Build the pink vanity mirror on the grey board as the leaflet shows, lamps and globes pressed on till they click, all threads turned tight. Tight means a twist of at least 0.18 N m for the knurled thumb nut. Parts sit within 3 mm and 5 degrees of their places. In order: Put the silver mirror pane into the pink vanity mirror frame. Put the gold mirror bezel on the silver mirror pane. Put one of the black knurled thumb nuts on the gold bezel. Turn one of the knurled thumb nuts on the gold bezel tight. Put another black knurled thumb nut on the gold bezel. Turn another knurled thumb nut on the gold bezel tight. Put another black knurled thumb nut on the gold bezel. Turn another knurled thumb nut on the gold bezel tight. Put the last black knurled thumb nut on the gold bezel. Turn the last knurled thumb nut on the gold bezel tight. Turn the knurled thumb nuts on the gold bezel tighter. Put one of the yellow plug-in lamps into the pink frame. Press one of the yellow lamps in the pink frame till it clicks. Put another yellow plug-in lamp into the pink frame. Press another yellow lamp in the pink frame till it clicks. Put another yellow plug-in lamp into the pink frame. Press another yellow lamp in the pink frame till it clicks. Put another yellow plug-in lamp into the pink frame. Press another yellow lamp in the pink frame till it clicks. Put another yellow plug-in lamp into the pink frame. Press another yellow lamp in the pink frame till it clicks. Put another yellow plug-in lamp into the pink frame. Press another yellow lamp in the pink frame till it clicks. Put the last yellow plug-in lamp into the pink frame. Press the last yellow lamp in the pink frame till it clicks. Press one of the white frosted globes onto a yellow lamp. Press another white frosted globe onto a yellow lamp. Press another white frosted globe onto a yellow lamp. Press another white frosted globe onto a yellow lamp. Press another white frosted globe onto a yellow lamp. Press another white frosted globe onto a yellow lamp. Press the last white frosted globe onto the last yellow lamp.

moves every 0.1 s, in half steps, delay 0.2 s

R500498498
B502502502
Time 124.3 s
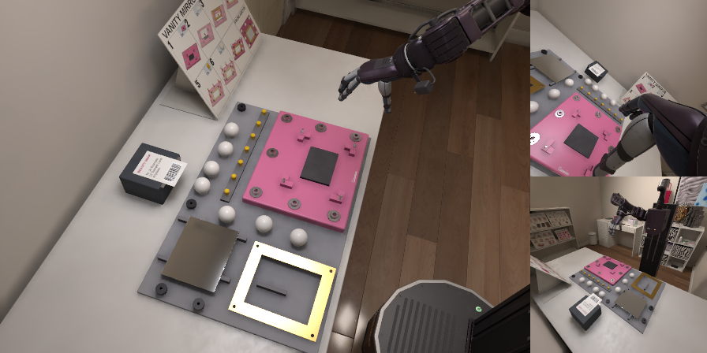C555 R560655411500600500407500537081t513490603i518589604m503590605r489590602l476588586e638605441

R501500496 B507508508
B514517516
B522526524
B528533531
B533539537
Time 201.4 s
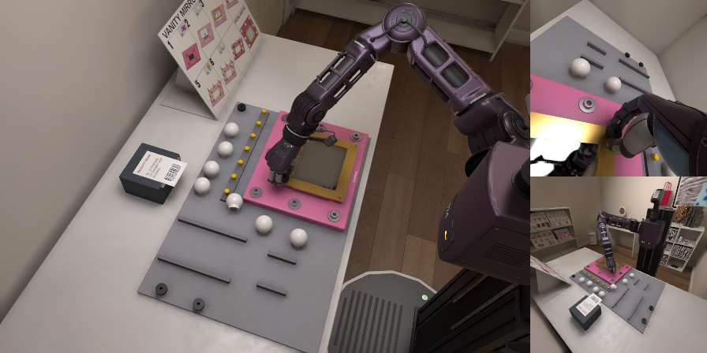C555 R522717405508599507425511434019t511523604i521554605m506554605r492535547l482534543e582636448

R503500496500554498500e506514511
R503500496500576500500t505512497i498495499r500501500l500501499e517558540
R500500498500598502500e509584540
R500498500502608502500
R500498500502612500500
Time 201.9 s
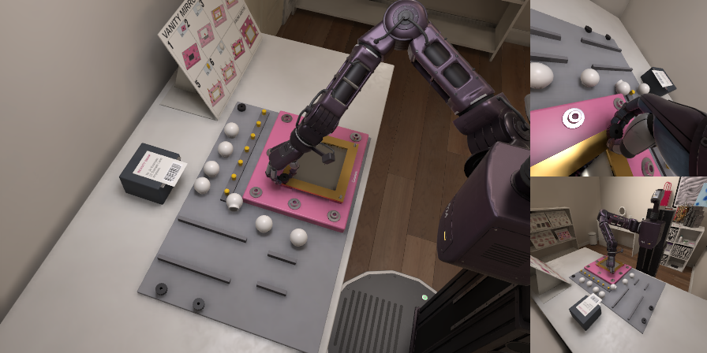C555 R522718405511599501402511485019t511523604i520555605m506555605r492536547l482535543e581633447

R500500498502614500500e447508456
R501500496500614500500e441476434
R501500496500612498500e439450413
R500498498502612498500e445446404
R502498498502614498500e451456401
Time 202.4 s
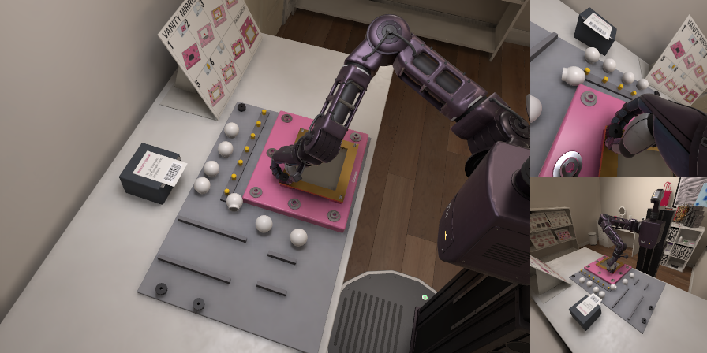C555 R522718405507599492428511568019t512523604i520555605m506555605r492536547l482535542e572639440

R503498496502606498500e464476422
R501498496500568498500
hold
hold
hold
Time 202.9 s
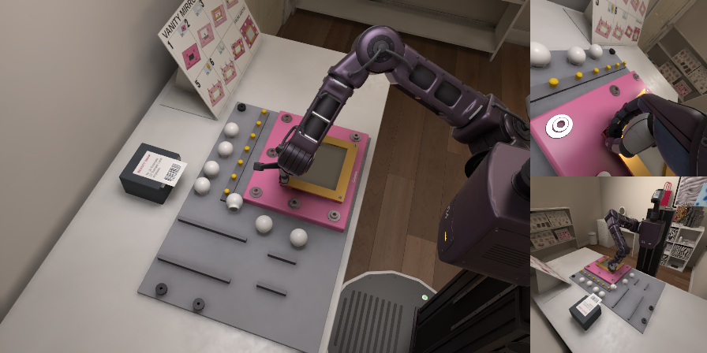C555 R522717405499599489509511599019t512523604i520555605m506555605r492536547l482535542e561630421

R501498496500500500500t502506498i500497499m500497499
Rt500499500i500499500m500499500
Rt500498500i500502500m500502500
R499498496500494498500t500497500i500504500m500504500
R498500498500460498500e509486506
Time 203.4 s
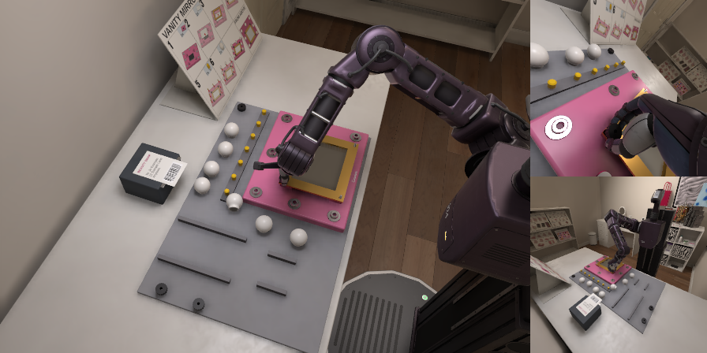C555 R522717405498599490509510599021t512522604i520556605m506555605r492536547l482535542e561630420

R500500498500424500500
R502498498498404500500t500499500r500500501l500500501e530490546
R503500496498400500500l500499503e537514572
R501500496500398500500r500498505l501497503e546540590
R501500496500400500500r500499503l500499503e555556596
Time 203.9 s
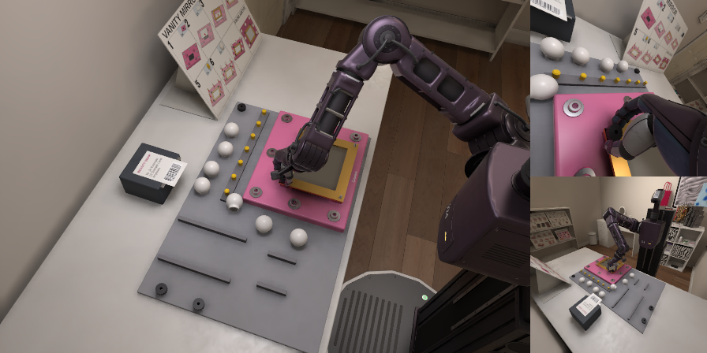C555 R522717405505599490455511589027t512519604i520559605m506559605r492536548l481535543e565628425

R500500498500400500500m500501500r500497504e560564591
R500498498500400502500r500498503l500500502e559556574
R500498498500402502500
R500500498498402500500e542520536
R500500498498408500500r500501501l500500501
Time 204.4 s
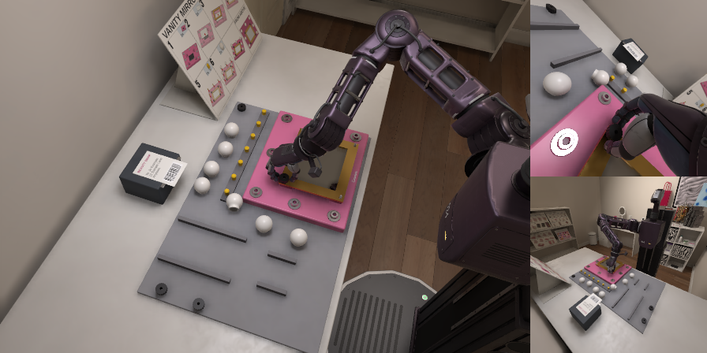C555 R522717405511599498402511518028t512519604i520559605m506560605r492533553l482533547e578640447

R500500498498416500500l500500501
R498498498500420500500r500501502l501500502e509508508
R498498498500422502500
R500500498498422500500
R502500498500414500500l500500501
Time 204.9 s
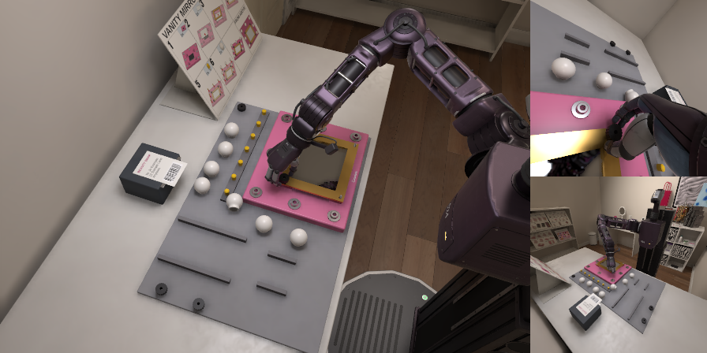C555 R522717405509599507419511443028t512519604i520559605m506560605r492534555l482533549e584642452

R503500496500404500500
R503500496500400500500e467538480
R501500496500398500500
R501500496500396500500e449520458
R503500496500402500500
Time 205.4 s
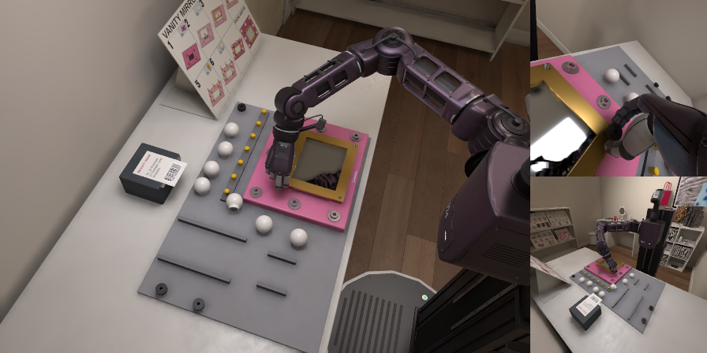C555 R522717405502599511487511401028t512519604i520559605m506560605r492534556l482533550e581654451

R502498498500436500500
hold
hold
Rt501505500i500495500m500496500
hold
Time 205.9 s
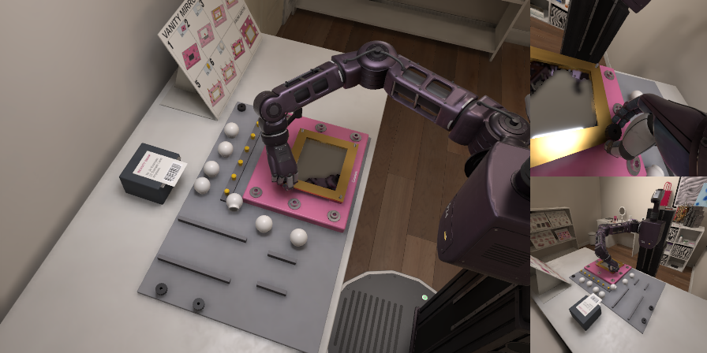C555 R522717405496600509543510410028t512519604i520559605m506560605r492534556l482533550e571657443

Ri500495500m500495500
Rt500499500i500499500m500495500
Rm500495500
Rt500505499i499497499m500499499r500500499
Rt501510498i499494499m499497498r500500498l500500498
Rr500500497
Rm500496499l501500498
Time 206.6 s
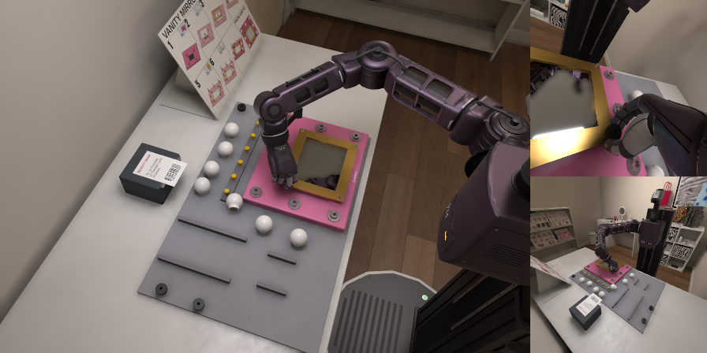C555 R522717405496599509542510410022t513521605i520556606m506555606r492534556l482533550e571657443

Ri499494498r500500498l501500498
R500498498r500500498
Rt500509498r500500498l500500498
R500498498500504502500r500500498l500500498
R500500498502536502500r500500498
R500500498502574500500r500500498l500500498
R498498498500596500500t501510497m499495498r499500498
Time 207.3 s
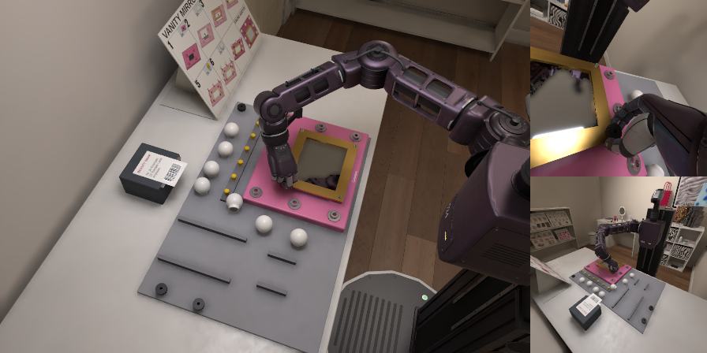C555 R522717405496599509541510409020t512523604i520555605m506555605r492534551l483533546e571657443

R498500500500600500500t502511497i499493498l500501498
R498500500500602500500t502512497r500501499e533424518
R498498498500598502500t502511497r500501499e517388497
R500498500500584502500t502512497l500501499
R500498498498562502500
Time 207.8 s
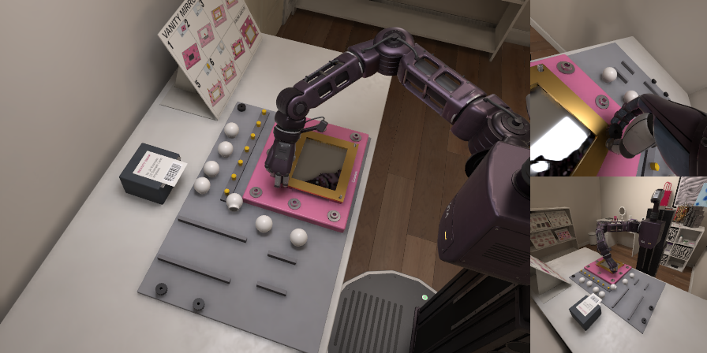C555 R522718405505599510464511407019t512523604i521554605m505554605r492534548l482534543e581650451

R498500498498554500500e485428463
R500500498500552498500r500501499e480432456
R502498498500550498500e490464476
R502500498500550500500e506510509
R500500498500552500500e513540529
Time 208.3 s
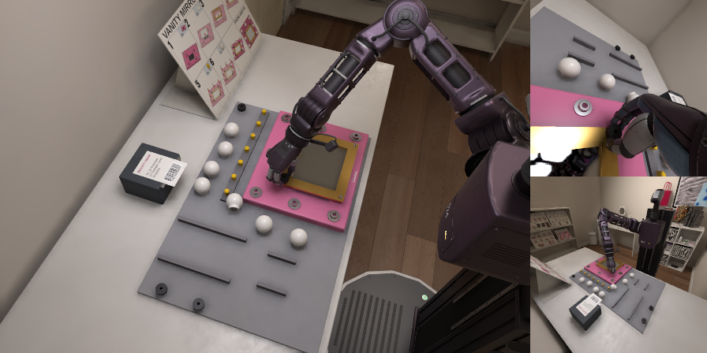C555 R522718405509599506417511445019t512523604i521554605m505554605r492535548l482535543e580629444

R500498498500558500500e512558533
R500498498502574500500e503572527
R500500500502592500500t504512497i498493498r500501500
R500498500500602500500
R502498498500602500500e456502463
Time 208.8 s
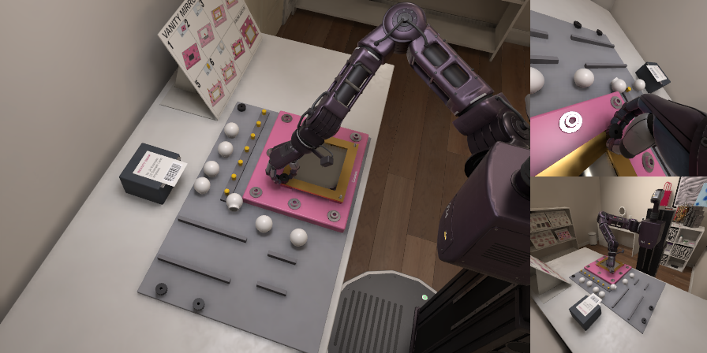C555 R522718405511599501401511493019t511523604i521554605m505555605r492535547l482535543e582638449

R502500498500602500500e447482445
R502500498502602498500e441456424
R502498498502602498500e443446412
R503498496502602498500e452450410
R502498498500604498500e459464413
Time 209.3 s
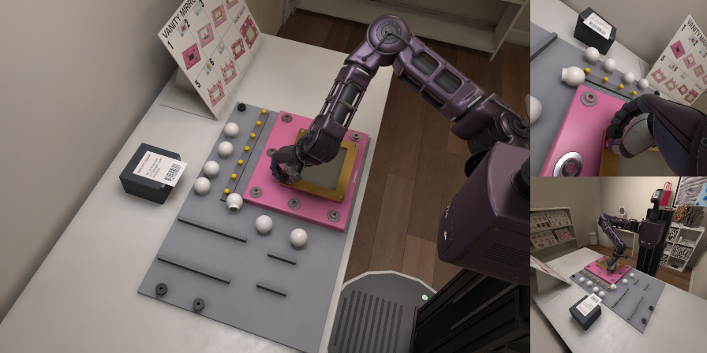C555 R522718405507599491434511575019t512523604i520554605m505555605r492536547l482535543e570637438

R503498496500596500500e469486435
R503498496500562500500
hold
hold
R501498496500500498500
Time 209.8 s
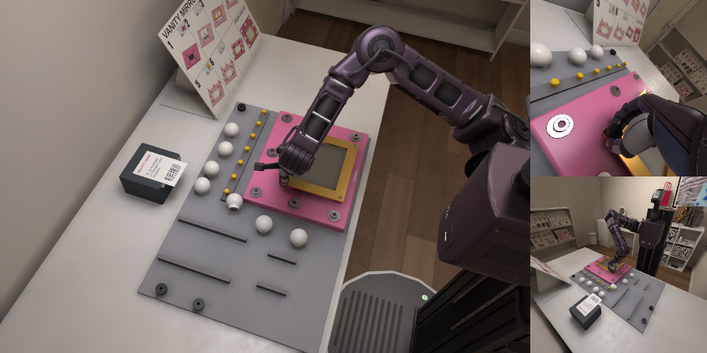C555 R522718405498599489509511599019t512523604i520554605m505555605r492536547l482535543e561630421

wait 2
Rt503509498i499495499m501497499
Rt501503500i500498500m500499500
Rt500499500i500501500m500501500
R500500498500494500500t500497500i500503500m499503500
R500500498500460500500t500496500m500503500
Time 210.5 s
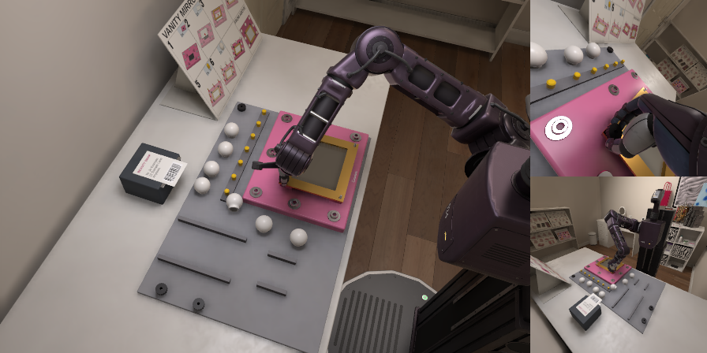C555 R522718405499599489511511599020t512522605i521555606m505555605r492536547l482535543e561631420

R500500498500422500500t500497500
R500498498500402500500t500499500i500501500
R501498496500400500500i500501500r500500502l500499501e536502560
R501498496500400500500t501500500i500501500m500501500r500499503l500499504e545536586
R501500496498398502500r500497504e558560602
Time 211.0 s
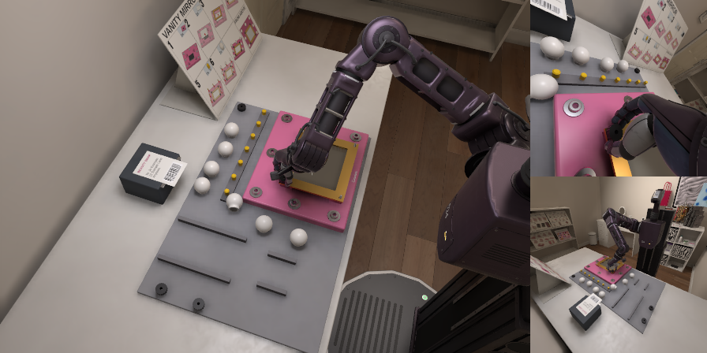C555 R522718405505599490456511589027t511519604i520558606m505559605r492536547l482535543e564628425

R500500500498400502500r500498505e562560591
R500500498500400502500l500499504e561552574
R501500496500400500500r500501503
R501500496500400500500r500500502l501499502e544522539
R500498498498408500500m501500500l501500501
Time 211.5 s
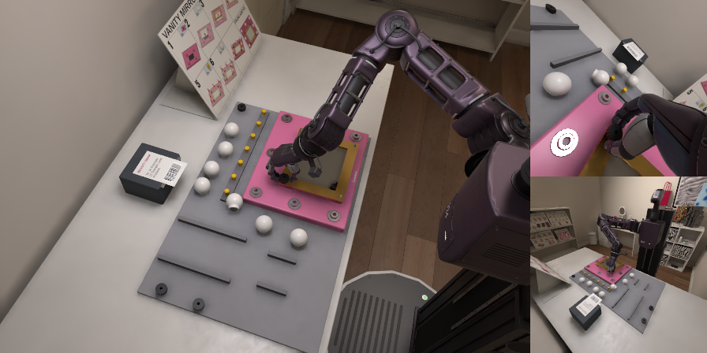C555 R522718405511599498402511518028t512519604i520559606m505559605r492534553l482533548e578640447

R500498498498416500500r500500501
R498498498498420502500e507504505
R498498498500422502500e510540514
R500500498500420500500e507566516
R502500498500414500500
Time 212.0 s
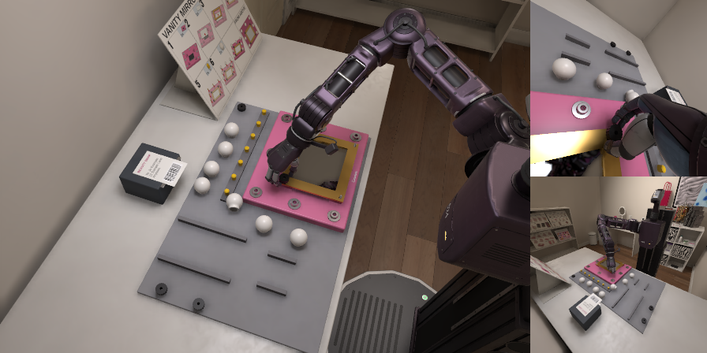C555 R522718405509599506419511442028t512519604i520559606m506559605r492534555l483533550e584642452

R502500498500404500500
R501500496500398500500
R501500496500396500500e452522465
R503500496500398500500e447500458
R503498496500404500500
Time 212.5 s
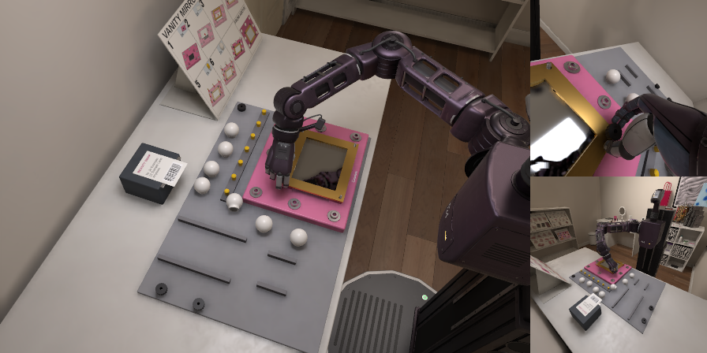C555 R522718405502599510490511401028t512519605i520559606m506559605r492534555l483533550e581656451

R501498496500434500500
R500500498502474500500
hold
Rt500505500i500494500m500495500
hold
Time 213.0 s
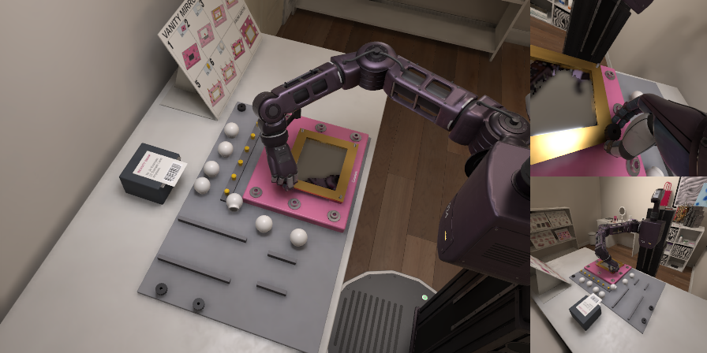C555 R522718404496600509545510411028t512519605i520559606m506559605r492534555l483533550e571658442

Rt500505500i499494500m500495500
Rt500499500i499499500m500495500
Rt500501499i499497499m500499499
Rt500507499i499495499m499498499
Rt501512497i499493498m499497498r500500498l500500498
Rt501513497i499492498m499495498
R500498498m500495498r500500497
Rl501500498e497464495
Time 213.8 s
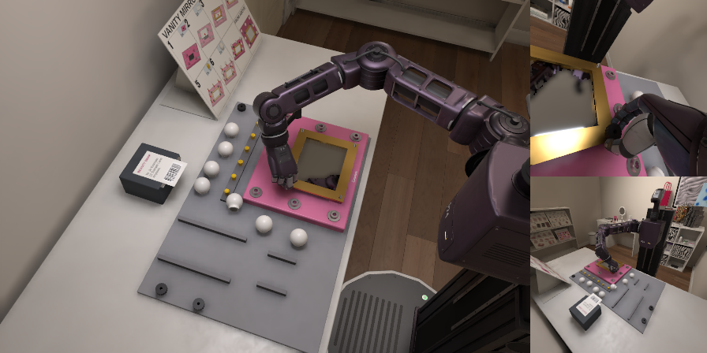C555 R522718405496599510544510411020t512522605i520555606m505554605r492534555l482533549e571658442

R500496498r500500498
R500498498i499492498r500500498l500500498
R500498498500504500500
R500498498500538502500r499500498l500500498
R500500498502576502500
R500498498500596500500r500500498l500501498
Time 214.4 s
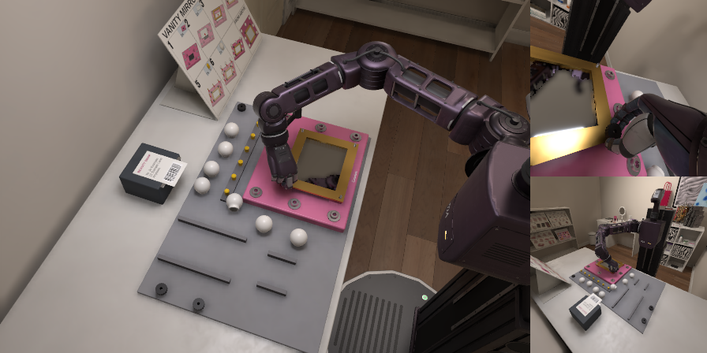C555 R522718405496599510541510409019t512522604i521555606m505554605r492534551l482533546e571658442

R500498498500602500500t501513497i498491498r500501498
R500500500500604500500t502513497
R500500500500600500500l500501499e517384497
R500498498498582502500i498492497m500495498r500501499
R500498502500570500500
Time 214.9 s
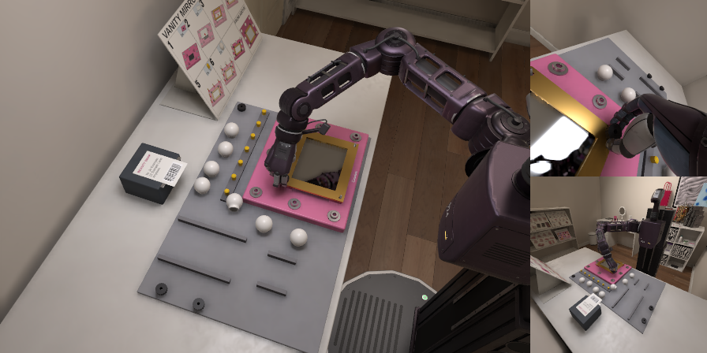C555 R522718405505599510456511411019t511522605i521553606m505554605r492534548l482534543e583655452

R500498500500554500500t505515496m500496499r500501499l500501500e485420461
R500498500500550500500e482430456
R502498498502550498500t505511497i499494498m500497499e491460474
R503500496500550498500t503509497m500497499e503504505
R502500498500552500500t504510497e515534529
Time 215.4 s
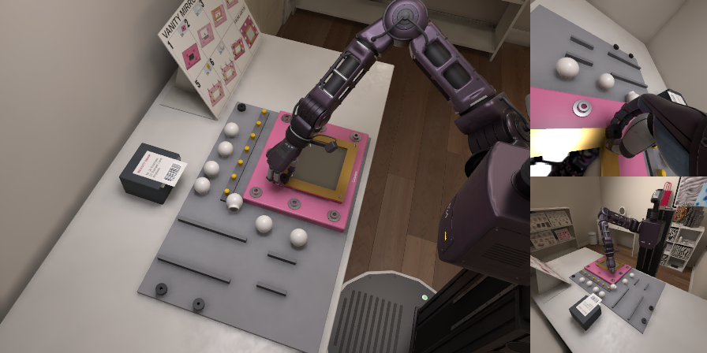C555 R522718405509599505416511447019t512522605i520554606m505554605r492536547l482535543e580629444

R502498498500556502500t504512497m500495498e516554535
R500498498500570500500t504513497i498492498m500494498e508570532
R500498498500590500500
R502498498502602500500
R503498496502604500500e456512465
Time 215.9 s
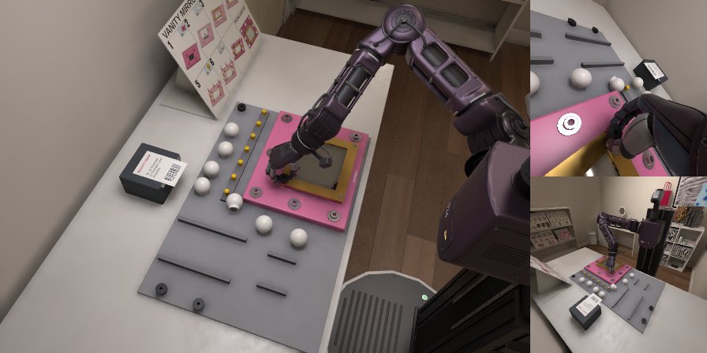C555 R522718405511599499401511499019t511523604i520554606m505554605r492536547l482535543e582638449

R503500496500602500500e450492452
R503500496500602498500e444464431
R503498496500602498500e442444410
R503498496502604498500e449446405
R503498496502604498500e457462413
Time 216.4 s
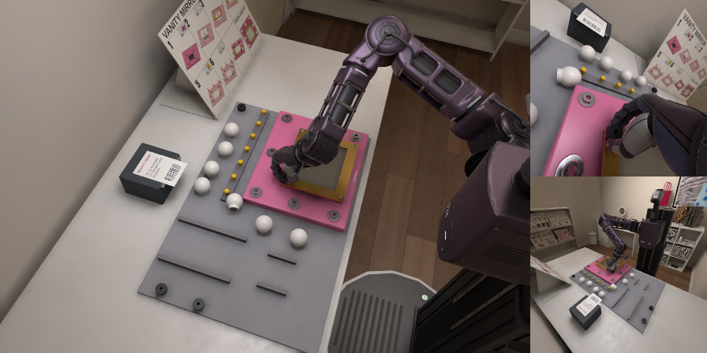C555 R522718405507599491432511573019t512523604i520554606m505554605r492536547l482535543e571638439

R503498496500602498500e468486433
R501498494500572498500
R501498494500530498500
hold
hold
